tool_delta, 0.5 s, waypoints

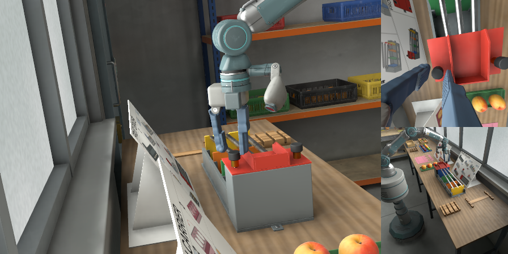R 79 313 1004, -1 100 0, 95 1 -30, 32. Base. Camera 1343, -3 24 97, 99 11 0

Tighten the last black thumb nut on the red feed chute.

R514491508500501370500 B500500500
